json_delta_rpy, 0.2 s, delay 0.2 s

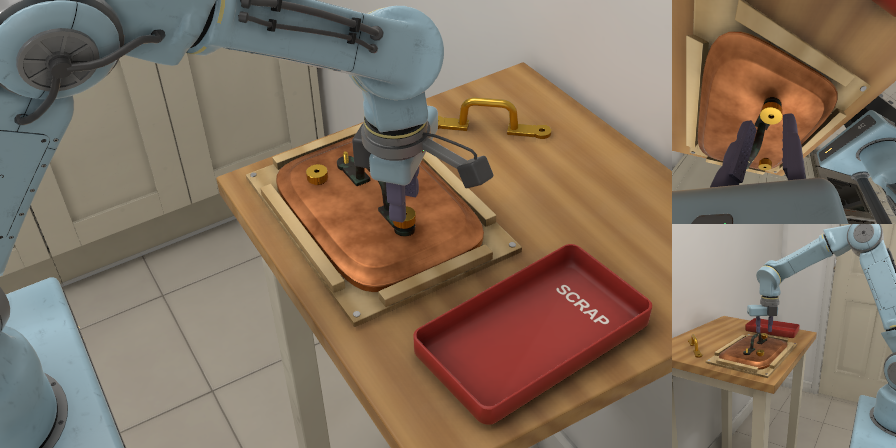R 543 -102 72, 0 0 -100, -76 -65 0, 33. Camera 198 -744 709, 29 69 -67, 89 -45 -8

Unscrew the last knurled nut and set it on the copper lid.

{"arm": {"position": {"x": -0.1, "y": 6.3, "z": 0.1}, "rotation": {"roll": -0.1, "pitch": -0.1, "yaw": -22.6}}}
